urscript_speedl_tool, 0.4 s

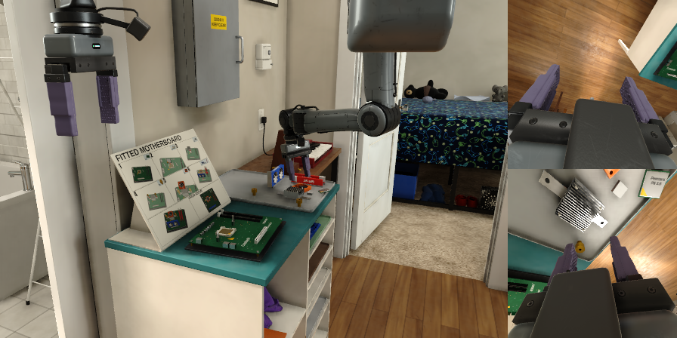R 165 439 1406, 17 98 -10, 92 -12 37, 52. L -247 102 605, 0 100 0, 24 0 97, 94. Base. Camera 1321, 0 28 96, 100 0 0

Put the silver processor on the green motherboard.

speedl(in_tool([0.100, 0.202, 0.053, -0.07, -0.06, 0.46]), a=5) # right
rq_move(115) # right
speedl(in_tool([0.000, 0.000, 0.000, 0.00, 0.00, 0.00]), a=5) # left
rq_move(0) # left
set_base([0.000, 0.000, 0.000])
